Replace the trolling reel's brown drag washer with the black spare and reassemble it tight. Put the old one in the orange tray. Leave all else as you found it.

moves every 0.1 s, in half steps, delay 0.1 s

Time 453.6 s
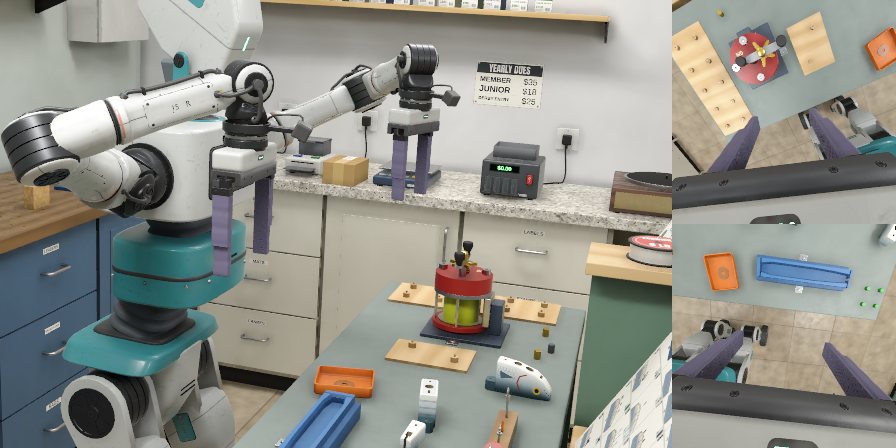C514 R471601591500600500468500405128e406557563 L542597714500600500445500417080e519552781

hold
hold
hold
hold
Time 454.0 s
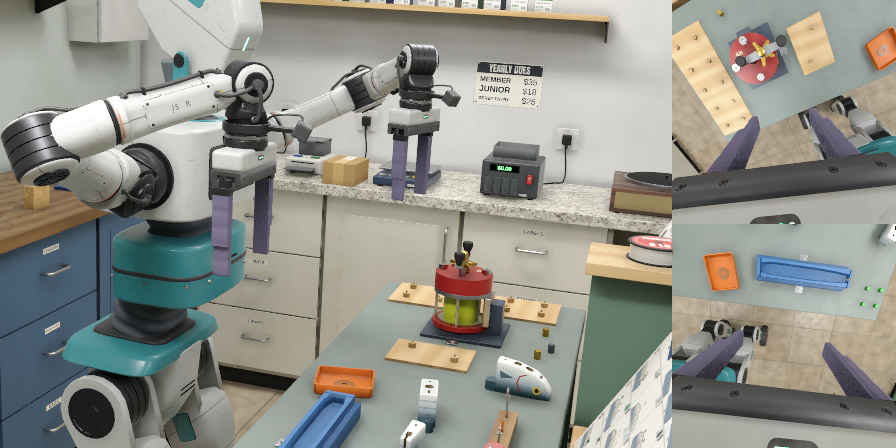C514 R471601591500600500468500405128e406557563 L542597714500600500445500417080e519552781

hold
hold
hold
hold
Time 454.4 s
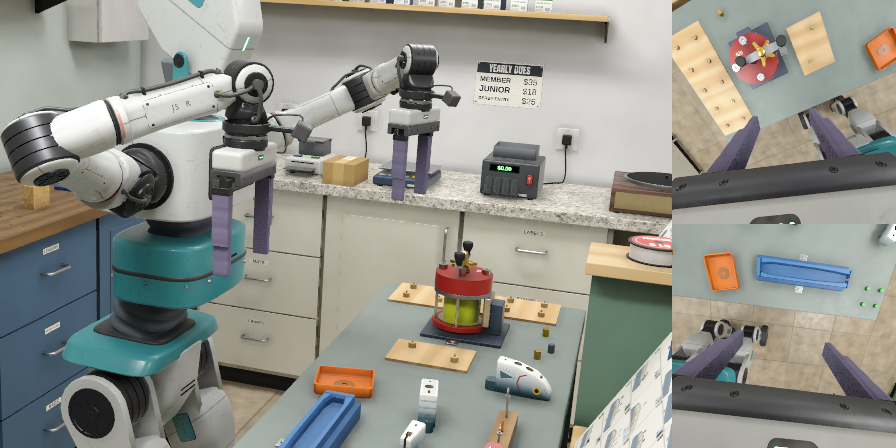C514 R471601591500600500468500405128e406557563 L542597714500600500445500417080e519552781

done
